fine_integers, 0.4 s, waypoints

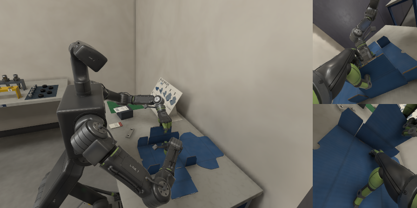R 436 -20 797, 1 1 -100, 18 98 2, 96, tips 15 -36 106, 21 130 107, 4 131 108, -13 130 105, -31 124 84. L 442 68 923, 0 -31 -95, 1 95 -31, 31, tips 16 -14 107, 16 -78 107, 6 -43 74, -10 -41 66, -22 -39 60. Base. Camera 96 -727 1569, 30 84 -45, 95 -31 5
43590,-1951,79714,2799,31197,248,9600,1506,-3624,10608,2118,12992,10734,397,13072,10759,-1283,13047,10463,-3059,12421,8445,44215,6825,92341,-132,-31009,4887,3095,1592,-1436,10735,1621,-7756,10727,601,-4306,7422,-997,-4087,6626,-2160,-3919,5995,0,0,0

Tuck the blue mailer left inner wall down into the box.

43282,-2400,78108,2823,31398,-560,9600,1495,-3525,10702,2120,12983,10742,319,12675,11359,-1280,13061,10454,-3086,12507,8314,44386,5339,91972,-27,-31048,4823,2790,1580,-1761,10620,1539,-7763,10792,597,-4269,7395,-994,-4020,6649,-2140,-3918,6000,4,-9,-1
